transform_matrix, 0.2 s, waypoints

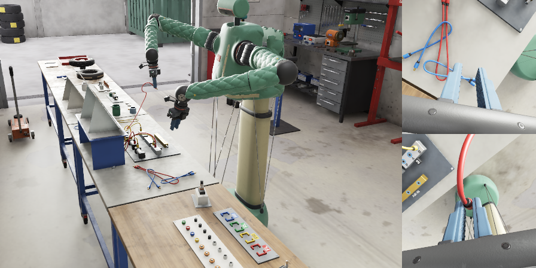R 523 -256 1131, -8 3 -100, -42 -91 0, 12. L 657 417 1095, 12 -31 -94, -93 -36 0, 22. Base. Camera 1395 2230 1866, -41 -83 -38, -90 43 2
right matrix: 0.905 -0.419 -0.077 0.523 -0.418 -0.908 0.031 -0.256 -0.083 0.004 -0.997 1.131; gripper: 0.012
left matrix: 0.344 -0.931 0.119 0.657 -0.878 -0.364 -0.311 0.417 0.333 0.002 -0.943 1.095; gripper: 0.022
base: 0.000 0.000 0.000

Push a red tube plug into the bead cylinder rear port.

right matrix: 0.866 -0.500 -0.029 0.543 -0.500 -0.866 0.016 -0.203 -0.033 0.000 -0.999 1.122; gripper: 0.000
left matrix: 0.344 -0.931 0.120 0.657 -0.878 -0.364 -0.311 0.417 0.333 0.002 -0.943 1.095
